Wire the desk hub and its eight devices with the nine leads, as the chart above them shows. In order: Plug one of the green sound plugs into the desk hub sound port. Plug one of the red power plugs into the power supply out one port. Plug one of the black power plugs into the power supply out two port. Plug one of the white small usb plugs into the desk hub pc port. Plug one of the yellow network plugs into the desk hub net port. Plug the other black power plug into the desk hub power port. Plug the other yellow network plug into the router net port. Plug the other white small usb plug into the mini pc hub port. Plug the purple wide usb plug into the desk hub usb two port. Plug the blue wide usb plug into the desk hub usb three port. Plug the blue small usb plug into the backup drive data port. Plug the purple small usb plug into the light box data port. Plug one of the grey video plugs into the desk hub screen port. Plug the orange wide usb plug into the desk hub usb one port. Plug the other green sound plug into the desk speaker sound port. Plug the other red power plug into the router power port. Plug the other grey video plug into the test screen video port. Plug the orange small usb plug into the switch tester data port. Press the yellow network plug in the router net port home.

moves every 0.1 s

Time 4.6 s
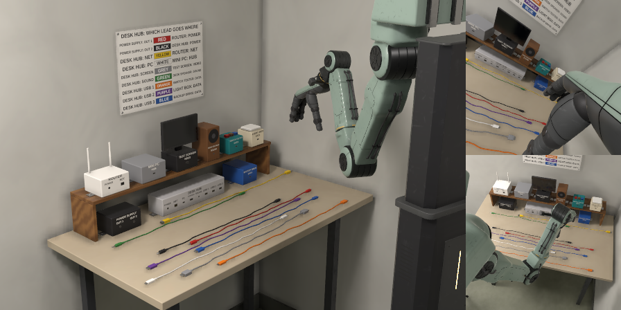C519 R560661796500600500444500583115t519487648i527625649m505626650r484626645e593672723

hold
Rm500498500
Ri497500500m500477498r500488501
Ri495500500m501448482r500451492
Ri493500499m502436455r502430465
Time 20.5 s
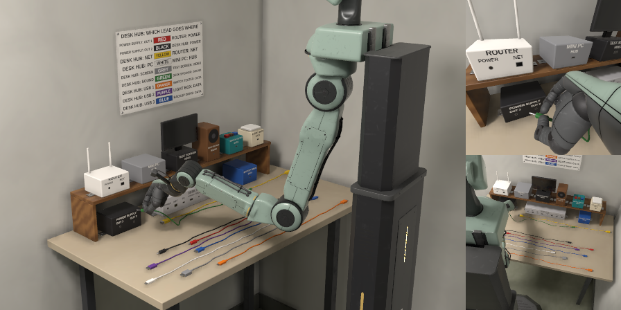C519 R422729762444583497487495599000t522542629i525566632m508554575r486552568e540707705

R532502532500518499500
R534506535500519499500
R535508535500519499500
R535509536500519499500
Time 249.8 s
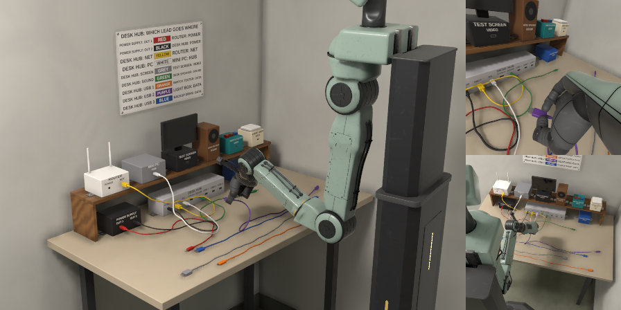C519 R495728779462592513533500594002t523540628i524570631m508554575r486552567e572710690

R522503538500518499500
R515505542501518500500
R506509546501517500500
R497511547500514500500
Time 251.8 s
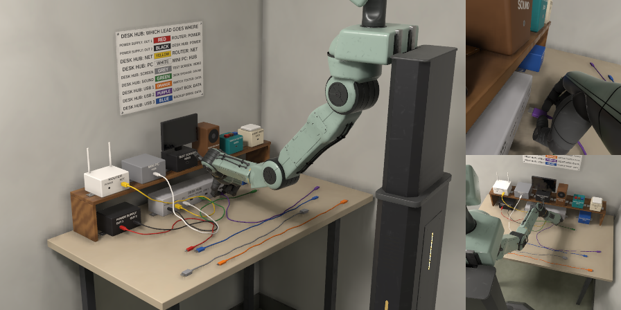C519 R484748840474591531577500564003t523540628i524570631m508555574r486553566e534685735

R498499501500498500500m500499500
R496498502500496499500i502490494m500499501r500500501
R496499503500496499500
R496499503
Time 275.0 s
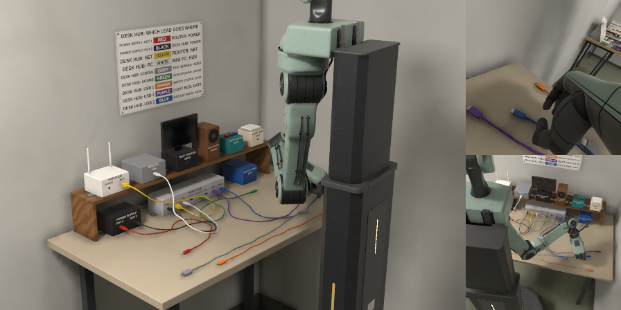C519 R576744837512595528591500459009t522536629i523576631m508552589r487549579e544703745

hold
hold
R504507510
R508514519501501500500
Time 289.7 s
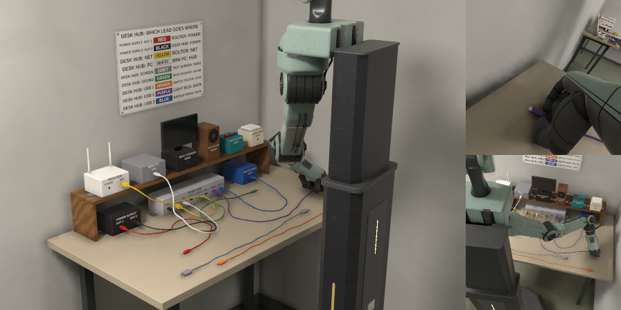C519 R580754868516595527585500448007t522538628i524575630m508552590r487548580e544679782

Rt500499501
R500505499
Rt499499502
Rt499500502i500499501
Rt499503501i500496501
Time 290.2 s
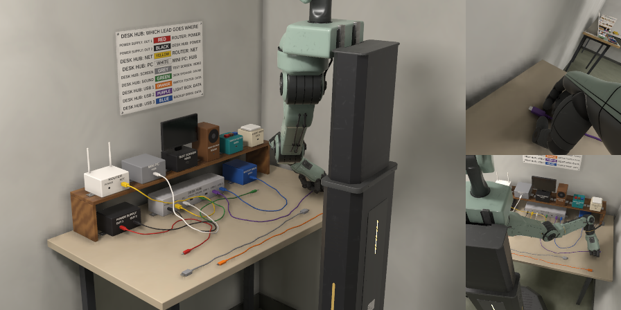C519 R580754868516595527586500448006t523538628i524575630m508552590r487548580e544680781

hold
Ri500495501
Rt500502501i501495501
Ri501495500
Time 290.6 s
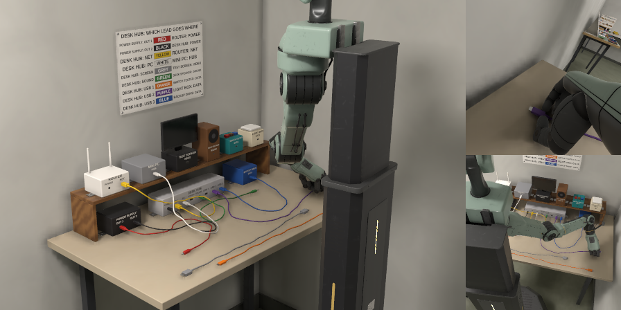C519 R580754868516595527586500448001t523540628i524570631m508552590r487548580e544680781

Rt500498501i500499500
Rt500507497i501493496m500500498r500500498
Rt502515492i503485491m500499496r500500496
Rt503522488i504480487
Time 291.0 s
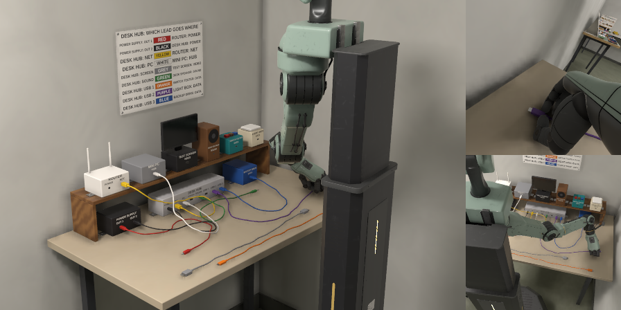C519 R580754868516595527586500448000t523541627i525568630m508552588r487548578e544680781

R499504499m500500496r500500496
R499498499t503522488i505479487m500500496r500500497
R500491499i504479487m500500496r500500497
R500485500t502521489i504480488m500500496r500501497
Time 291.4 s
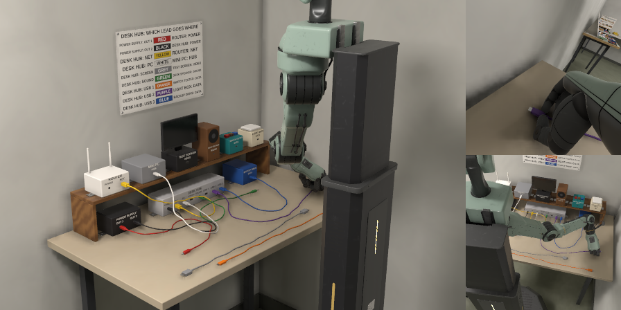C519 R580752867516595527586500448000t523542628i524568631m508552583r487548573e544681780

R500485499t501517491i503484490m500500496r500501497
R500491499t501512494i502488493m500500496r500501497
Rt501509496i501490494m500500496r500501497
Rm500501497r500501497
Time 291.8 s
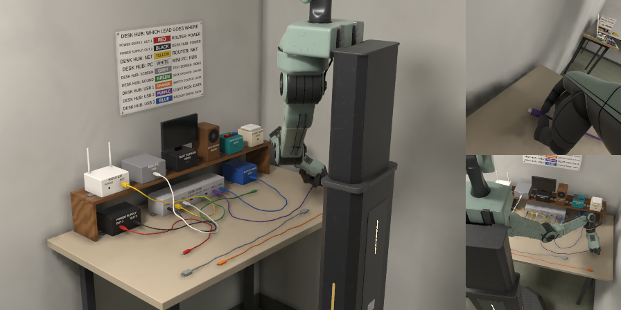C519 R580748867516595527586500448000t522542628i524568631m508552578r487550569e544682779

Rt502510495r500501498
R498498500500499500500
R493493502500495500500m500502499r500502499
R488488505500489500500
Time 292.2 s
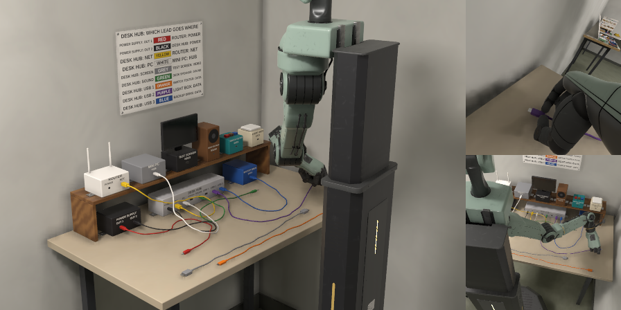C519 R578747868515595527587500451000t522542628i524568631m508553576r487551567e543683778

R484483507500485499500
R482480508500483499500
R480479509500482500500t502511495i503489493m500500501
R480479509500481500500t502510495i502489493
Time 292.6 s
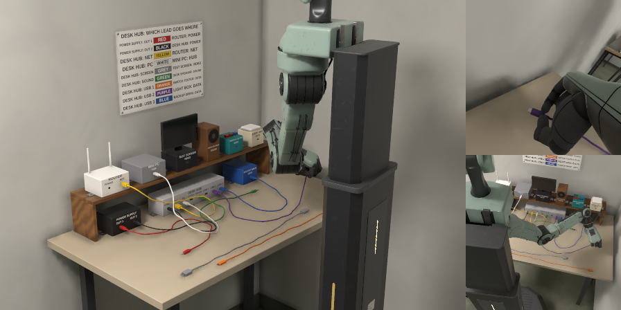C519 R570738871508595530597499475000t522542628i525568631m508555575r487552567e541688772

R480479509501481499500i502490494
R480480509501482500500t502512494i502488492
R479479509500482500500t502515492i503486491
R480479509500482500500t502514493m500500499
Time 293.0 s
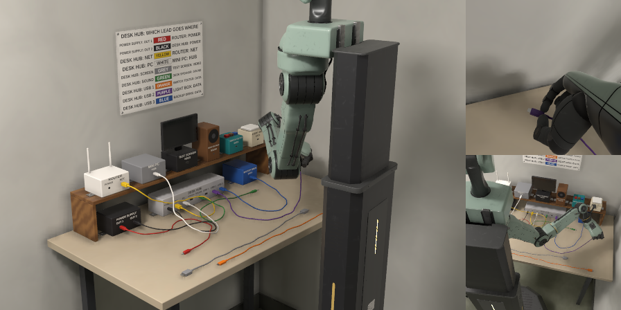C519 R561729875500595531600499503000t523542628i527568631m508555576r487552567e539691768

R480480509501481500500t501509496i499490494
R480479509501481500500
R480478509501482500500t502510495i500489493
R480478510501482500500t502510495i502490494
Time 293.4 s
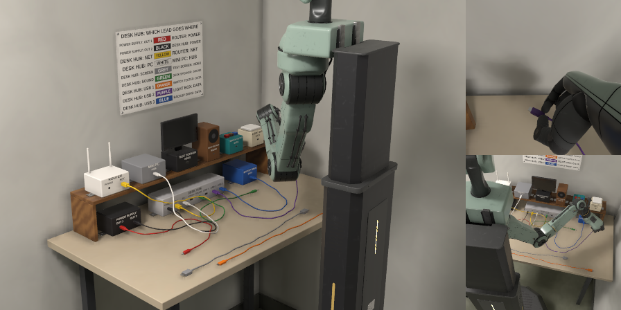C519 R551719880492595531595498531000t523542628i524568631m508555575r487552567e539692767

R480480510500482500500t501511495i502489494m500500501
R480479510501481500500i502490494
R480479509501481501500i502489494
R479480510500482501500t502513493i503487492
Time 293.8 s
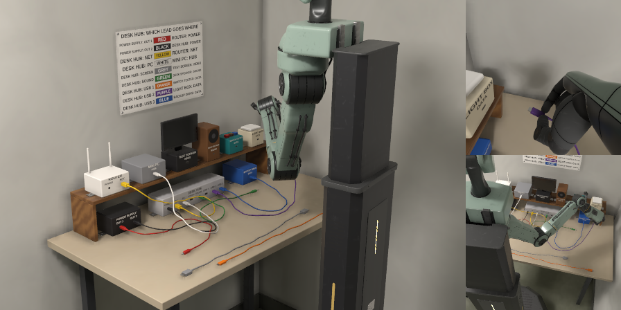C519 R542710884483595528582498557000t522542628i524568631m508555576r487552567e539691768

R476486514501484500500t502516492i503485491
R474495517501487500500t502513493i502487492
R478504517500492501500t502511495i500489493m500500499
R484510514500497501500t502513493i501487491
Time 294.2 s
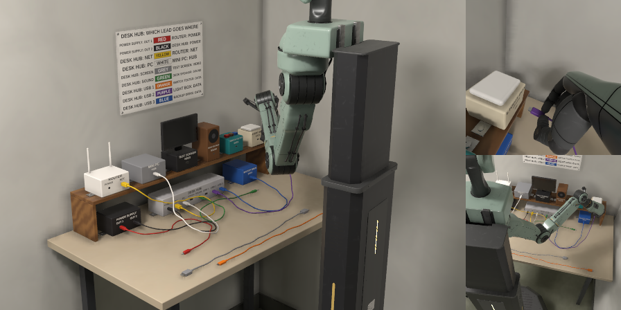C519 R531708890479595524569498572000t523542628i524568631m508555576r487552567e537687773

R491508507t502516492i503485491
Rt503518490i504483489
R500500499
Rt502513493i502487492m500500499r500500499
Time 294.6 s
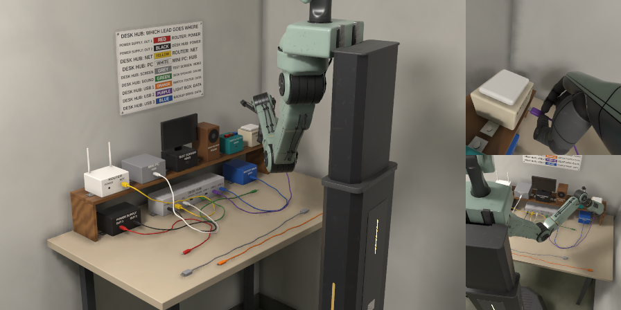C519 R529709892478594524569498572000t523542628i524568631m508555575r487552567e536686773

Rt501510495i502490494
Rm500500501
R500500501m500500501r500500501
R500500502499498499500
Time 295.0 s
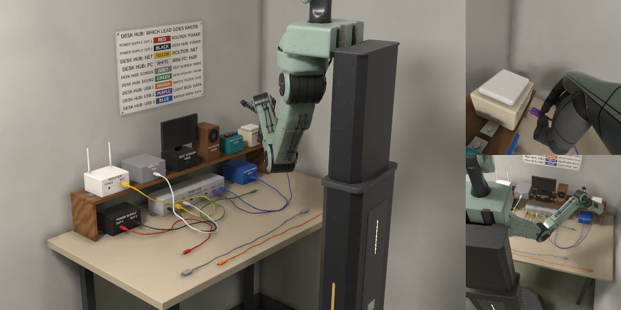C519 R529709892478594524569498572000t523542628i524568631m508554575r487552566e536686773

R499500503499498498500
R498500503499499499500
R498500503
hold
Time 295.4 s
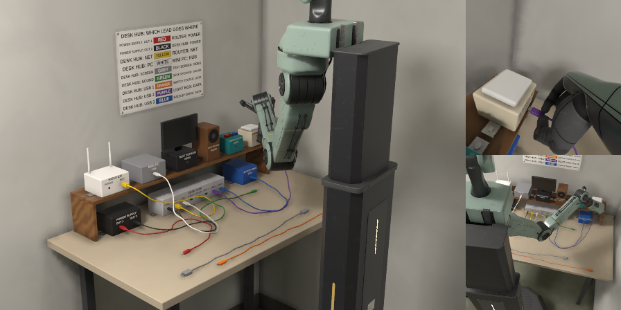C519 R528710893479595522567498574000t523542628i524568631m508555575r487552567e536685775

R500499500
hold
hold
R499500500
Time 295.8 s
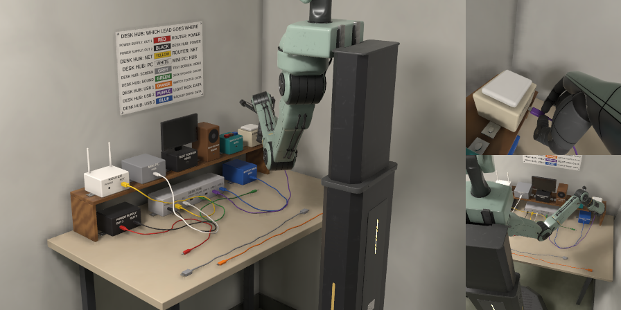C519 R528710894479595522567498574000t523542628i524568631m508555575r487552567e536685775

R498500500
R497500501
R497500502
R498499502
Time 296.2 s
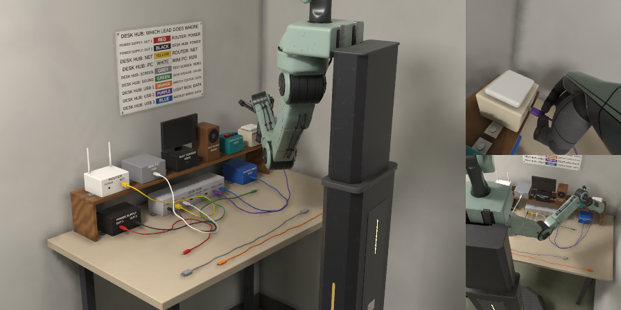C519 R527710894479595522567498574000t522542628i524568631m508555575r487552567e535684776

R498499502t502511494
R497499502t503513493i503487492
R496500502t503516492i503485490
R496500502t503518491i503483489
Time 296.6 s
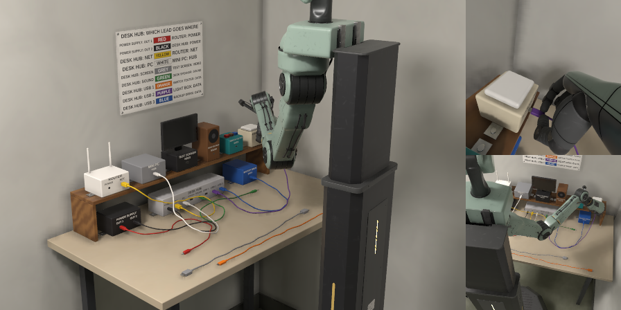C519 R527710894479595522568498574000t522542628i527568631m508555575r487552567e535684776

Rt504520489i502481487
Rt505522487i502479485
hold
hold
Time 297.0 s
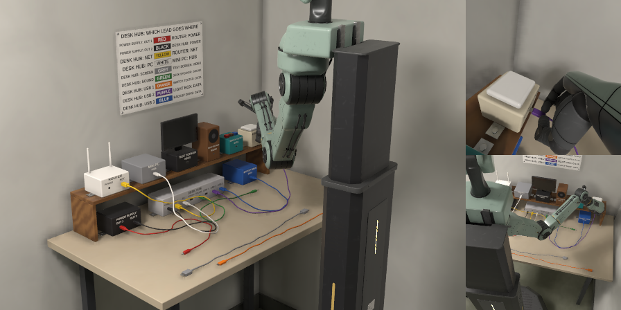C519 R527709894479595522568498574000t521542628i525568631m508555575r487552567e535684776

hold
R497500503
hold
R496499503
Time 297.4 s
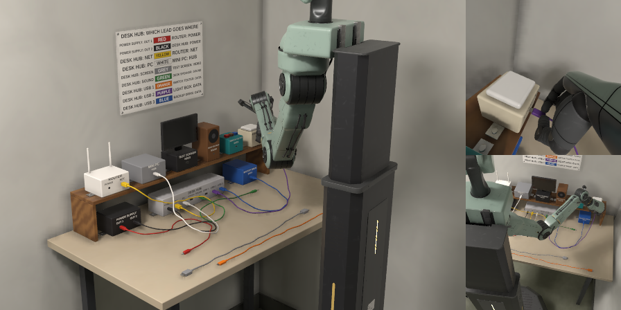C519 R527709895479595522568498574000t521542628i525568631m508555575r487552567e535684776

hold
hold
R499500500
R502500497
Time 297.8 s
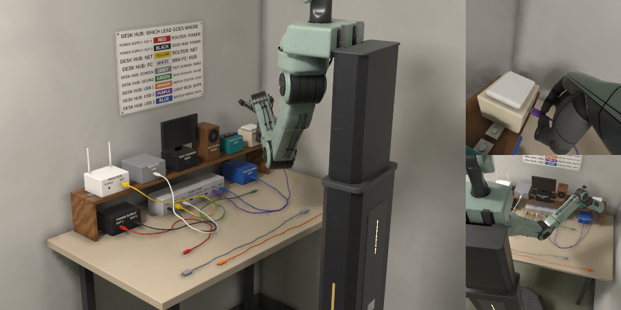C519 R527709894479595522567498574000t522542628i525568631m508555575r487552567e535684776

R505501495
R507501494t505518490i504482488
R505500495t504514493i503486491m500500498r500500499
Rt503510495i502490494
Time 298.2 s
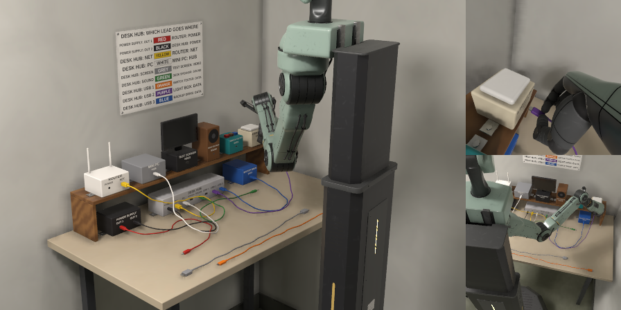C519 R529710892479595522567498574000t524542628i525568631m508555574r487552567e536686774

Ri502491494m500500499
Rt502509495m500500501
hold
R500499500
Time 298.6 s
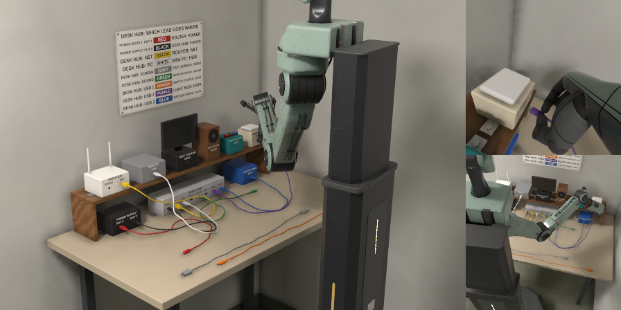C519 R529710892479595522567498574000t525542628i525567630m508555575r487552566e536686774

R499498502498499497500
R497497504495498494500m500500501r500500501
R496498504
R497500503
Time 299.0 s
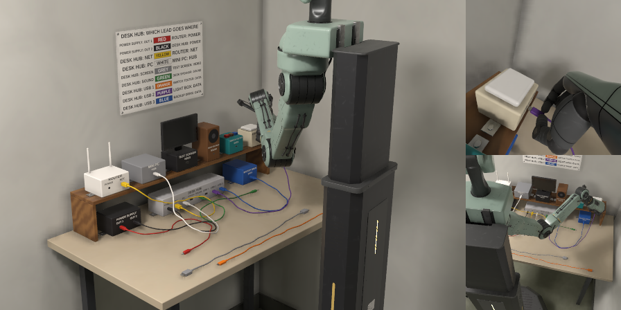C519 R528709894484597517566498575000t525541628i525567630m508555575r487552567e534683777

R498500502
R498499502500500500500
R498500502
R497500502t501513494i502489494
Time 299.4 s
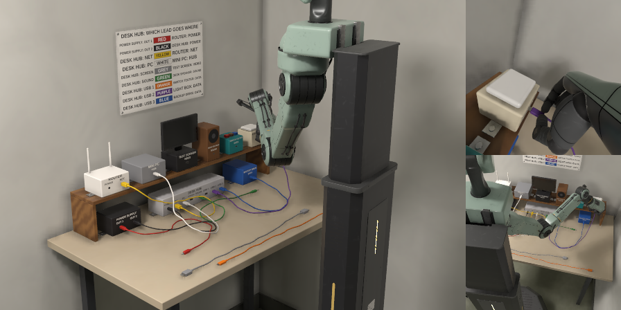C519 R528709894484597517566498575001t524541628i525567630m508555575r487552567e534682778

R497500502t501515492i502487492
R496499503t502517491i503485491
Rt503520489i504483489
Rt503522487i504481487
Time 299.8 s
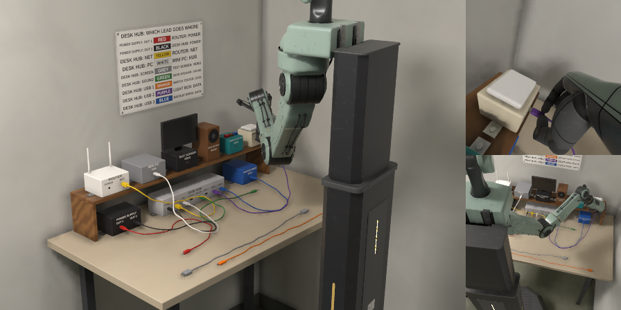C519 R528709895484597517566498575001t523541629i524568631m508555575r487552567e534681779

R497500502t504523486i505480486
Rt503523486
hold
R496499503
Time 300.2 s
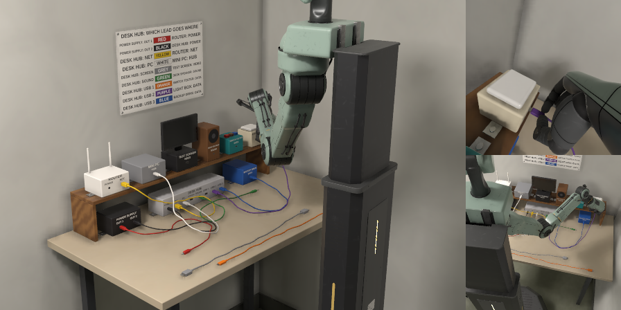C519 R528709895484597517566498575000t523542629i525568631m508555575r487552567e534682778

R495499503
R495500503
hold
hold
hold
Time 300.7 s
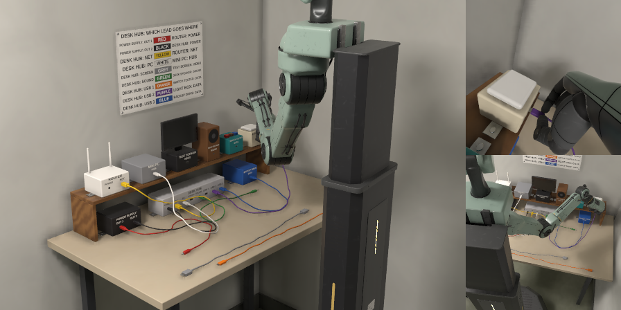C519 R527709895484597517566498575000t523542629i525568631m508555575r487552567e534681779

R494499502
R492498502
R492498503
hold
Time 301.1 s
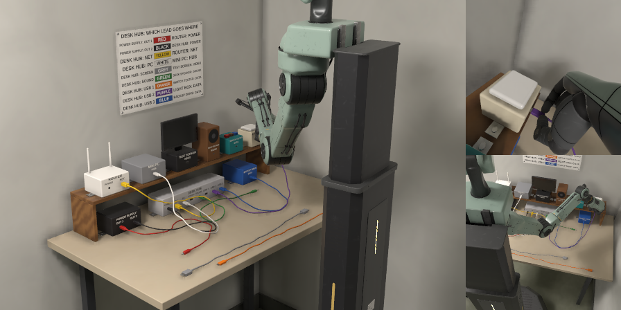C519 R527709895484597517566498575000t522542629i525568631m508555575r487552567e533681779

hold
R494500504
hold
hold
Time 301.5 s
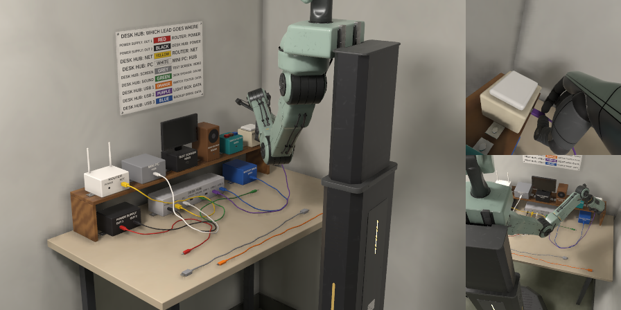C519 R527709895484597517566498575000t522542629i524568631m508555575r487552567e533681779

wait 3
R493500503
R492500504
R492500505
R491500506
